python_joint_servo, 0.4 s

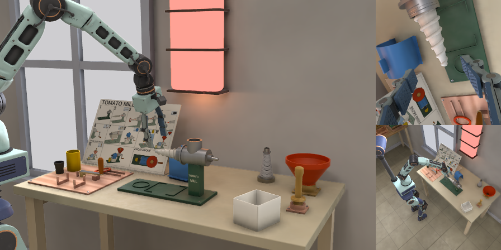R joints 58 31 30 102 -5 35 -121, 521 -274 202, 33 3 -94, -94 1 -33, 75. Torso joints 399. Base. Camera -776 -1268 573, 82 54 -20, 55 -83 -1
arm.servo_j([1.018, 0.547, 0.522, 1.782, -0.083, 0.612, -2.104])
arm.gripper.move(0.075)
torso.move(0.399)
base.move(0.000, 0.000, 0.000)

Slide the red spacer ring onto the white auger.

arm.servo_j([0.761, 0.485, 0.435, 1.888, -0.074, 0.548, -1.714])
arm.gripper.move(0.095)
